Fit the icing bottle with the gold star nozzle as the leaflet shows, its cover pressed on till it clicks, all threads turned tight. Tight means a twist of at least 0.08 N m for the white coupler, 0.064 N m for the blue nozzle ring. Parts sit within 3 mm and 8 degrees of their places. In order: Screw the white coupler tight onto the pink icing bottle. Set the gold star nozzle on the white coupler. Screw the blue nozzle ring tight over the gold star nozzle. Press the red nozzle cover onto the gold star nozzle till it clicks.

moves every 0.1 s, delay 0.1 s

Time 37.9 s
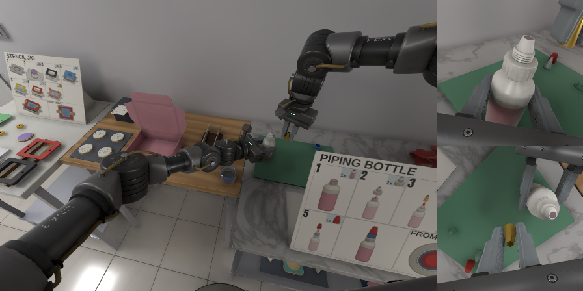C546 R557612373500600499418501557017e594523331 L553631380587525543544500410045e445592314

R476493513501488500500
R487498507
R495500503
hold
hold
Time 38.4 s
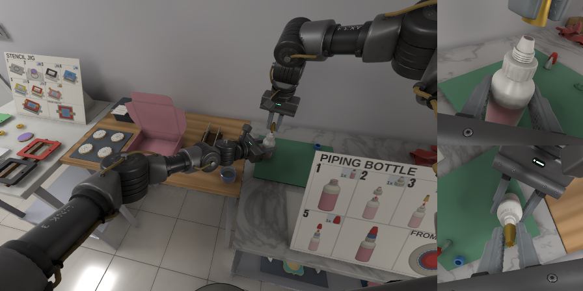C546 R548609378500600500410500544017e586522333 L553631380587525543544500410045e445592314

hold
R500501500
R500503500
R501506500
R501508500e501502500
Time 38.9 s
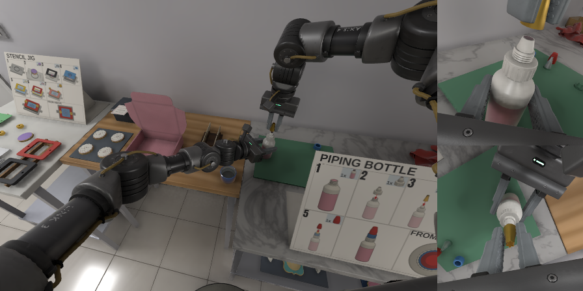C546 R549610378500600500410500544017e587523333 L553631380587525543544500410045e445592314

R501509500500499500500e499502501
R500509500
R499508500
R499507500
R500505500
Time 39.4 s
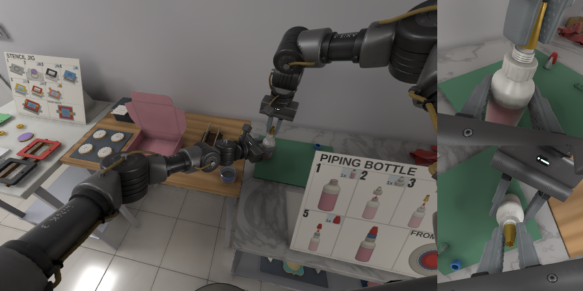C546 R549614378500600500410500543017e586524333 L553631380587525543544500410045e445592314

R500503500
hold
hold
R500502500500500500511
hold
hold
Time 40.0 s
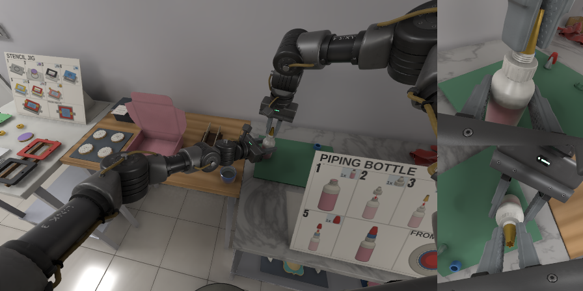C546 R549615378500600500410500543026e587525334 L553631380587525543544500410045e445592314

hold
R500492500
R500479500500498500500
R503463501500493500500
R509452501500485500500
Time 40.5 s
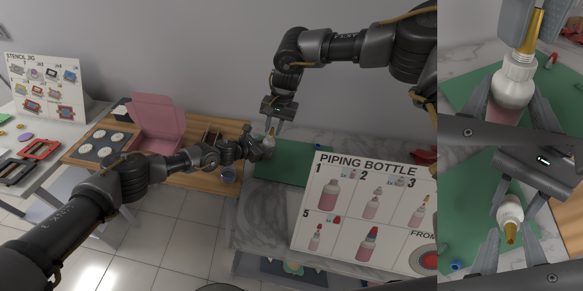C546 R549611378500600500409500542028e587521332 L553631380587526543544500410045e445591314

R525459504500478500513
R544482508500472500500
R558511510499469500500
R563528511499466500500
R562536511500465500500e529525499
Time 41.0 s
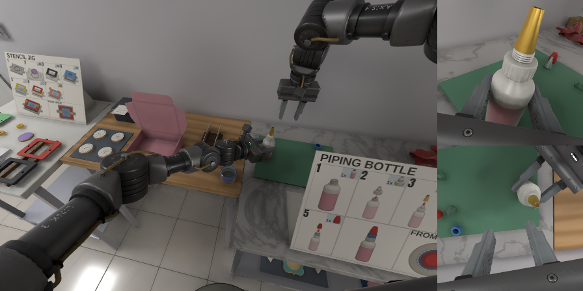C546 R566601381500600500400500502041e595517328 L553631380587526543544500410045e445591314

R560538511501464500500e529532500
R559539510501465500500e527537501
R558539510500467500500e520537502
R554540509500471499500e515537502
R544540508500476499500e508538504
